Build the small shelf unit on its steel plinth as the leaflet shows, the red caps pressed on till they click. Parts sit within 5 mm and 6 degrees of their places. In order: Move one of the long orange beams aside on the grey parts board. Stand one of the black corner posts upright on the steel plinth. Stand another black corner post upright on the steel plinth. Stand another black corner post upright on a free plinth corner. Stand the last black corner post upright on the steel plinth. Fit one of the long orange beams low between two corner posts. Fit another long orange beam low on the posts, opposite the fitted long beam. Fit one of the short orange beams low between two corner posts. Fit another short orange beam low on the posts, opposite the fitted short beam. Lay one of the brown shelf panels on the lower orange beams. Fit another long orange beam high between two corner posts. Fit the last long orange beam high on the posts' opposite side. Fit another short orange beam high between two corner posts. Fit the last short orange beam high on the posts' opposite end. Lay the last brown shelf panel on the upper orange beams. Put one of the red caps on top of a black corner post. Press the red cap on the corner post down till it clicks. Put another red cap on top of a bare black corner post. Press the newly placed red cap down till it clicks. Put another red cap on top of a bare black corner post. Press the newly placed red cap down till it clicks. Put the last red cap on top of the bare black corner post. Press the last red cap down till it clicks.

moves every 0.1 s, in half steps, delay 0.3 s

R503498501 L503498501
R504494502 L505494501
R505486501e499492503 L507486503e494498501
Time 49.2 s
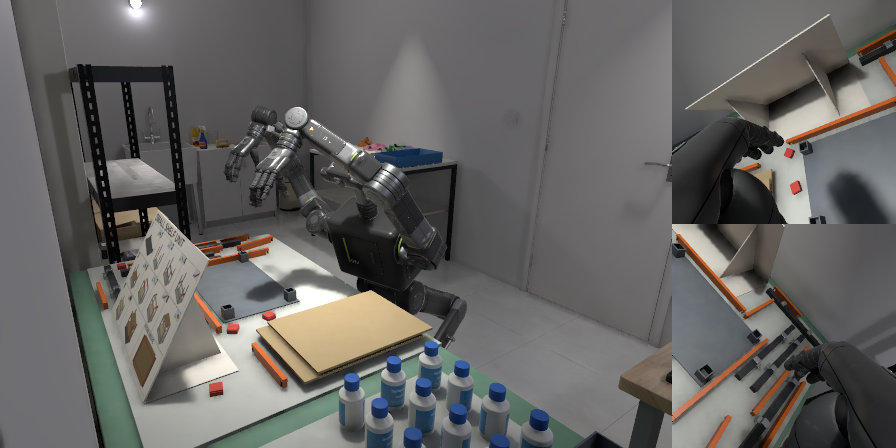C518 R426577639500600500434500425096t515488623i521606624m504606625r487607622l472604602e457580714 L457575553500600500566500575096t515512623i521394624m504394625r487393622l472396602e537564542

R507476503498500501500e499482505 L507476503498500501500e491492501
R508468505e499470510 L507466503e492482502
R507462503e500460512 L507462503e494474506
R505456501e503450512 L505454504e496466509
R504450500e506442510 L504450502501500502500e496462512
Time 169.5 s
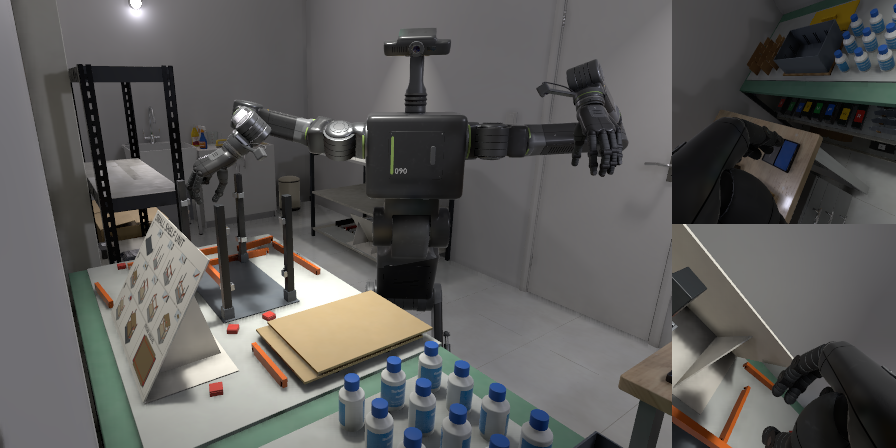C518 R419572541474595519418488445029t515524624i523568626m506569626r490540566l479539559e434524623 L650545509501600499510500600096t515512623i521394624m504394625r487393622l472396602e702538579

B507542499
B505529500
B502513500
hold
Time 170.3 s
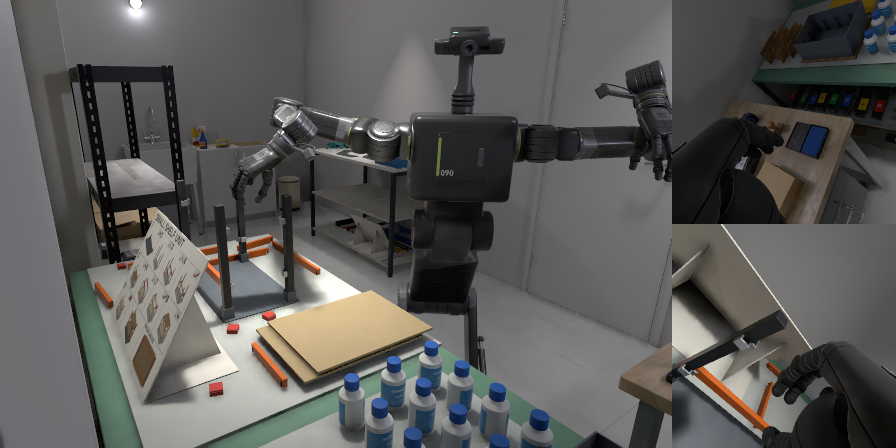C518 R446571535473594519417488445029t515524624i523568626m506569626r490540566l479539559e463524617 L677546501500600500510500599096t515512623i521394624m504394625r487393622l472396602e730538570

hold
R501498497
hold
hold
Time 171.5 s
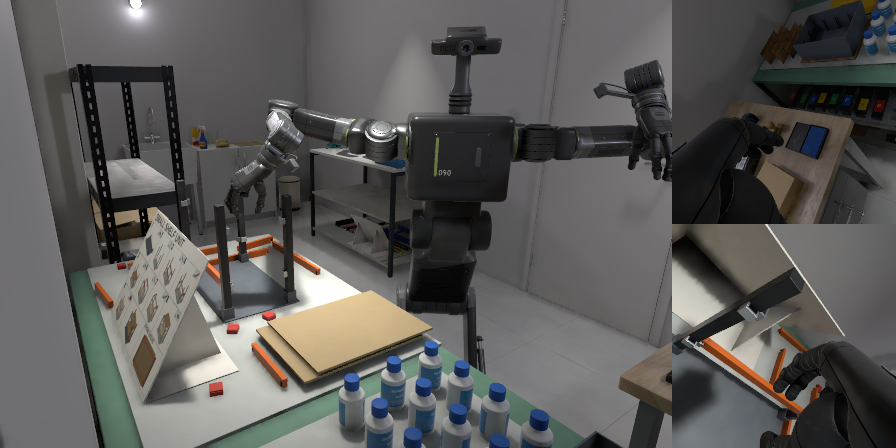C518 R443583541493595531408506462038t515520625i523573626m506574626r490540566l479539559e461525614 L677546501500600500510500599096t515512623i521394624m504394625r487393622l472396602e729538571

R453570582508554493500
R452568580506554494500
R450566584505554497500
R449562586504554500500
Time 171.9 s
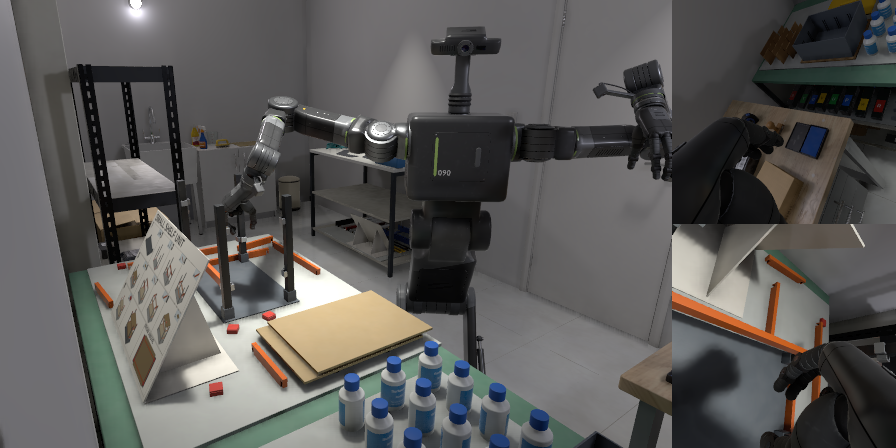C518 R435599557514592535401516499039t515520624i523574626m506574626r490540566l479539559e462523614 L677546501500600500510500599096t515512623i521394624m504394625r487393622l472396602e729538571

R448556588505554504500e496512498 L501500497
R448552588506554506500
R449548589506554506500
R448538592506552510500
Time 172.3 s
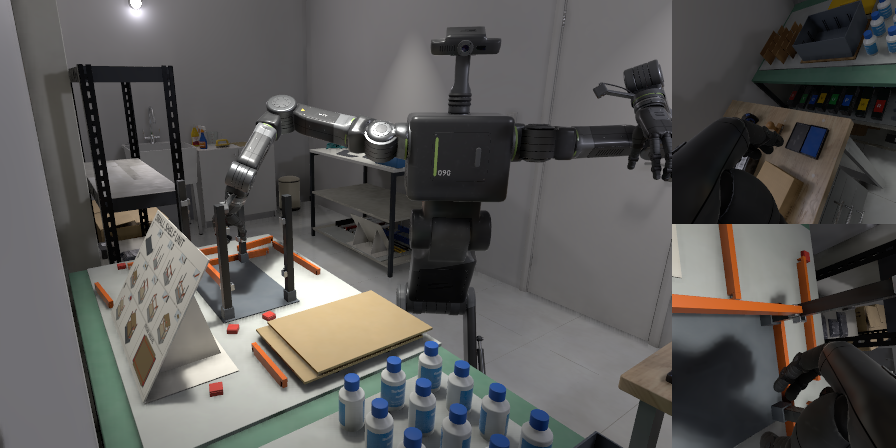C518 R426612575529591530409518536039t515520624i523574626m506574626r490540566l479539559e461523614 L677546501500600500510500599096t515512623i521394624m504394625r487393622l472396602e729538571

R448528592507550515500
R456522585506548522500
R464520573506542525500
R481512542504526519500
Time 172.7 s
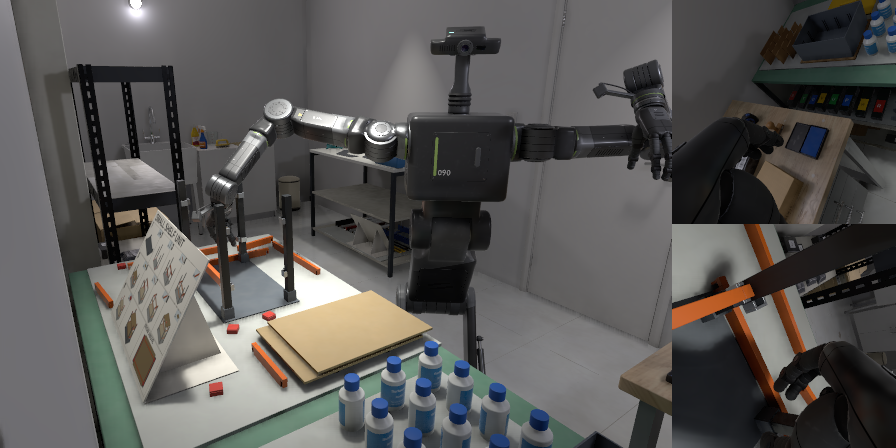C518 R415622593534592521428511568039t515520624i523574626m506574626r490540566l479539559e460526612 L677546501500600500510500599096t515512623i521394624m504394625r487393622l472396602e729538571

hold
R501498497
hold
hold
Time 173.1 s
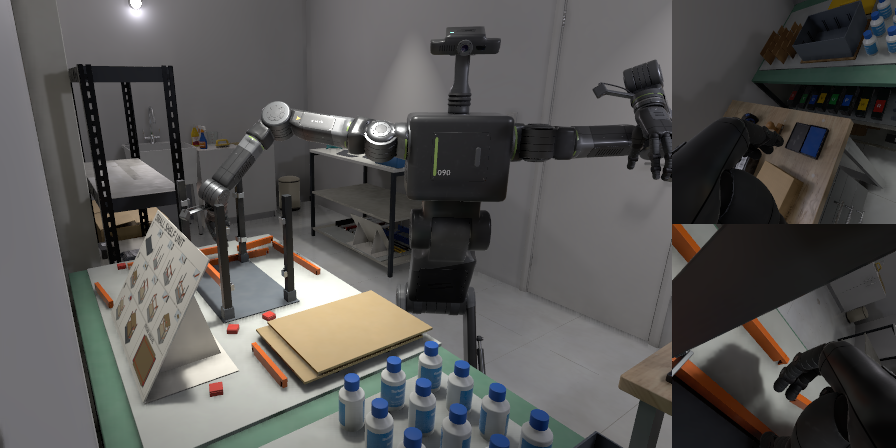C518 R408626606527595516446501584039t515520624i523574626m506574626r490540566l479539559e459528610 L677546501500600500510500599096t515512623i521394624m504394625r487393622l472396602e729538571

hold
hold
R504496500
hold
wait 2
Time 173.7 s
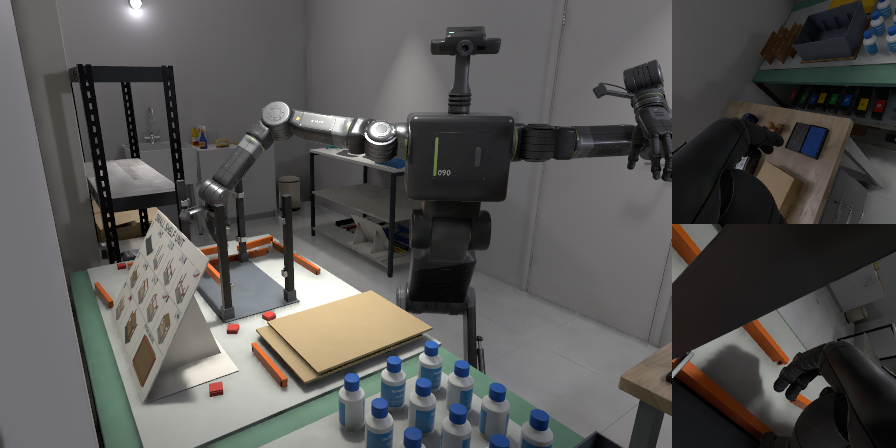C518 R408626606526595516446500584039t515520624i523574626m506574626r490540566l479539559e459528610 L677546501500600500510500599096t515512623i521394624m504394625r487393622l472396602e729538571

R502534496t500505500i500494500m500494500
R502566496
R502572496t500505500i500494500m500494499
R499548498t500504500i500494500m500494499
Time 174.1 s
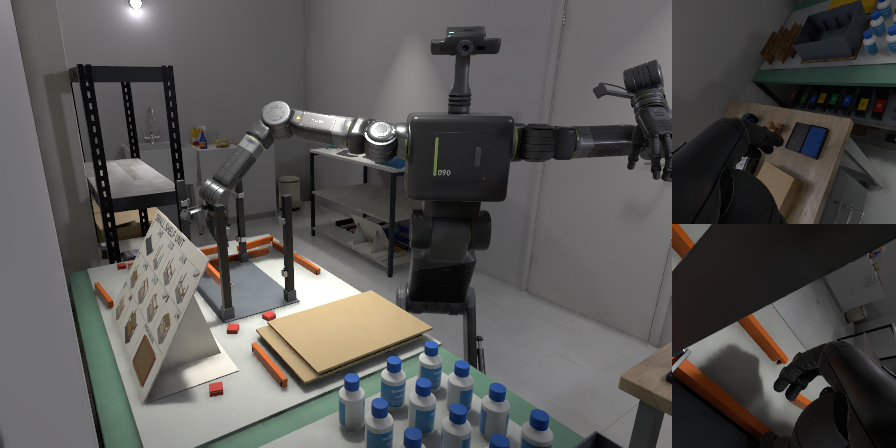C518 R409626606526595516446500584039t515520624i523574626m506574626r490540566l479539559e459528610 L677546501500600500510500599096t515512623i521394624m504394625r487393622l472396602e729538571

R501528497t500504500i500494500m500494500
R502516499t500504500i500494500
Rt500504500i500494500m500495500
R502500499t500504500i500494500m500494500
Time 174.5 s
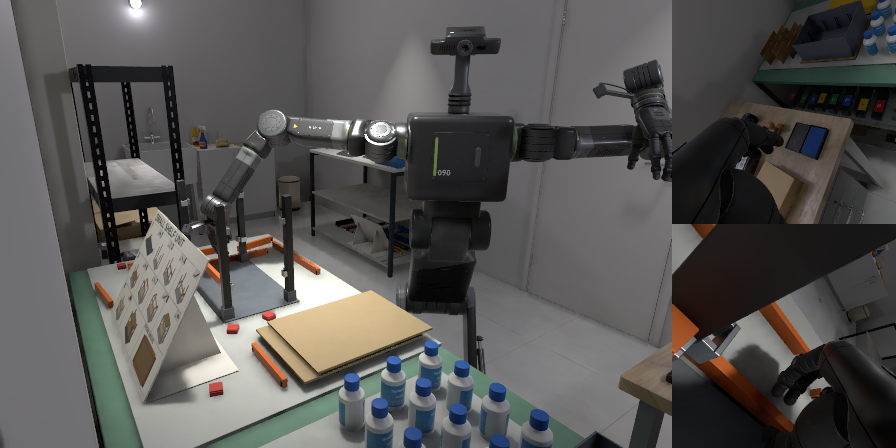C518 R409638606527595517446500584026t515525624i523567626m506567625r490540566l479539559e457534604 L677546501500600500510500599096t515512623i521394624m504394625r487393622l472396602e729538571

Rt500505500i500494500
Rt500505500i500497500m500495500
Rt501506500i500500499m500494500
Rt501506500m500494500
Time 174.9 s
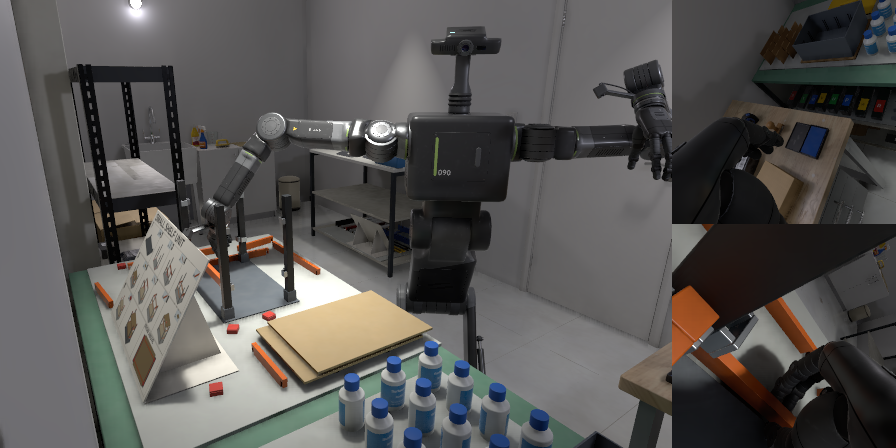C518 R409640606526595516446501584017t515529624i524560626m506561625r490540566l479539559e456535602 L677546501500600500510500600096t515512623i521394624m504394625r487393622l472396602e729538571

Rt501503499i500498499m500499499
Rt502510497i499494499m500496497r500501499l500500499
Rt503517494i498491498m499492495r500500497l501500497
Rt503522492i498490496m499490494
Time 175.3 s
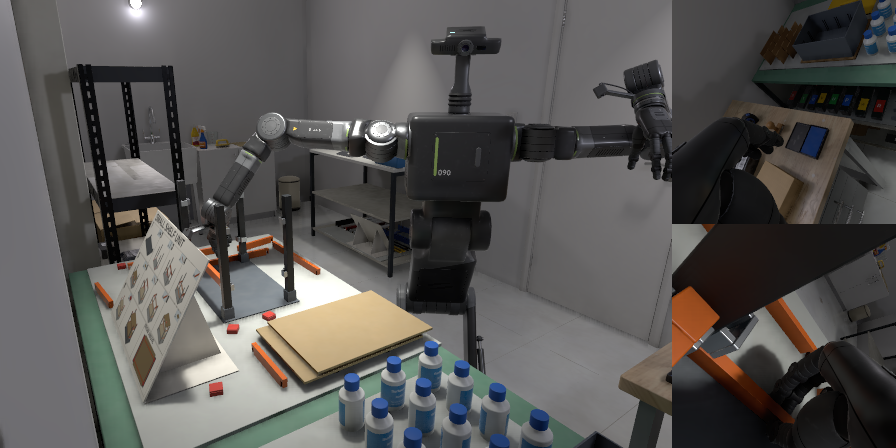C518 R409640606526595516446501584009t514532625i524557625m506555627r490540566l479539559e456535602 L677546501500600500510500599096t515512623i521394624m504394625r487393622l472396602e729538571

Rm499490495r500500497
Ri498490496r500500497l501500498
Rl500500498
Rt503518494l502498500
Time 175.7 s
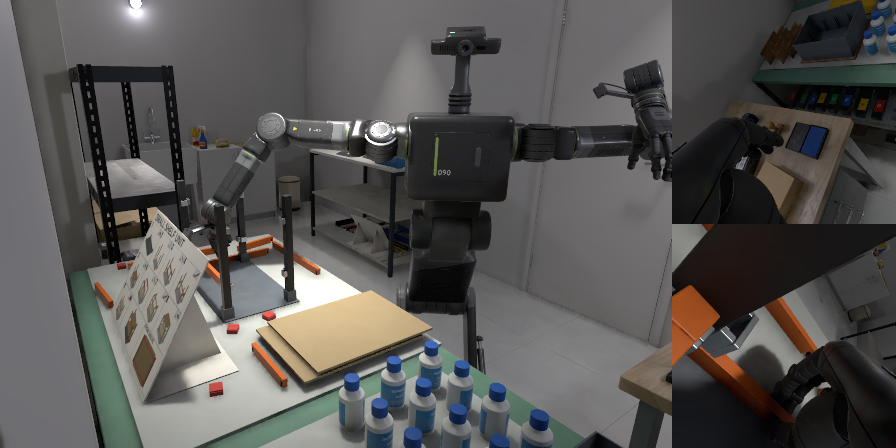C518 R409640606526595516446501584006t514534624i523554625m506555625r490540563l479539557e456535602 L677546501500600500510500599096t515512623i521394624m504394625r487393622l472396602e729538571

hold
hold
Rl501499501
hold
Rl501499501
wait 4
R502492499
R502482499
R501466497
R501454497
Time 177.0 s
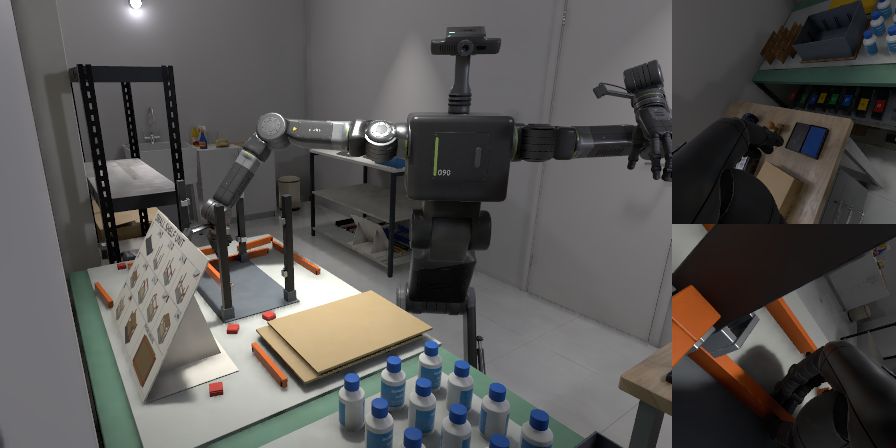C518 R409640606526595516446500584006t514534624i523554625m506555625r491540561l481536557e456535602 L677546501500600500510500599096t515512623i521394624m504394625r487393622l472396602e729538571

R501444497e512476535
R502446499
R502464499
R502484499
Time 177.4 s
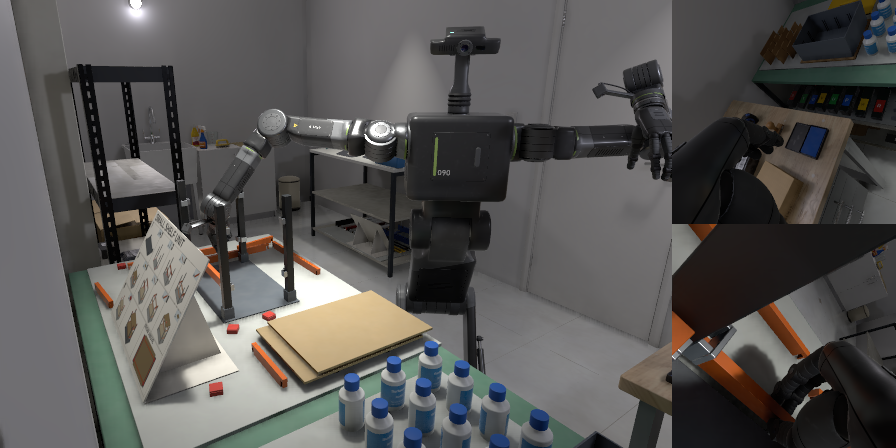C518 R409635606526595517446500584006t514534624i523554625m506555625r491540561l481536557e457532605 L677546501500600500510500599096t515512623i521394624m504394625r487393622l472396602e729538571

R501496497
hold
hold
R499492503512500497500
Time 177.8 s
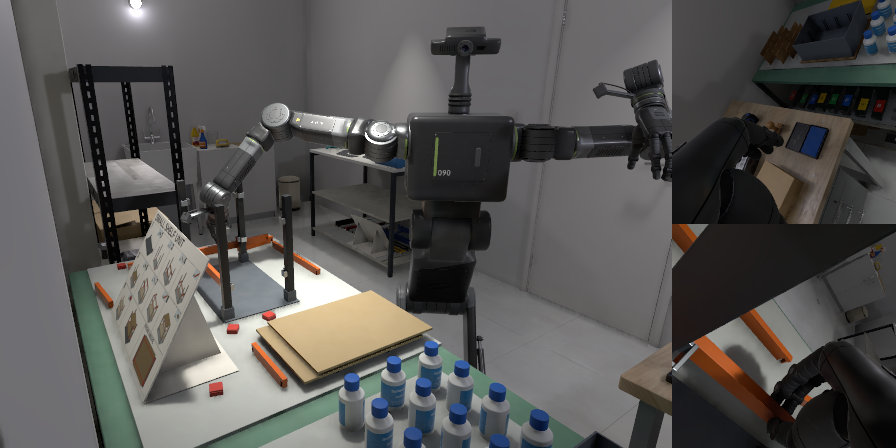C518 R409628606526595516446500584006t514534624i523554625m506555625r491540561l481536557e459529610 L677546501500600500510500599096t515512623i521394624m504394625r487393622l472396602e729538571

R496488509525498494500
R494478518536494490500
R494468525543490486500
R495452531545484482500
